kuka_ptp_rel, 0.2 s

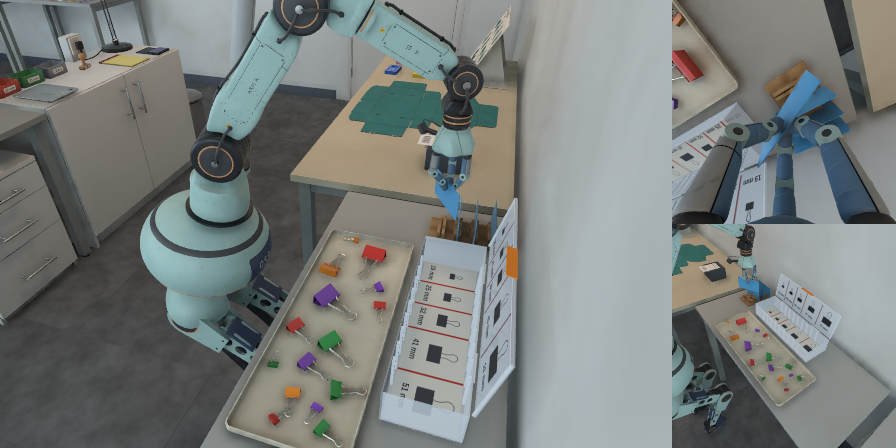R joints -10 16 93 -2 58 -14, 483 86 151, 3 0 -100, 90 43 3, 0, tips 0 -8 146, 5 4 145, -5 4 146. Torso joints 161. Base. Camera 443 -885 714, -19 79 -59, 97 23 0

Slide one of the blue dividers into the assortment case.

PTP_REL {A1 2.17, A2 -0.89, A3 1.24, A4 0.34, A5 -0.94, A6 -10.17}
GRIP(44.4)
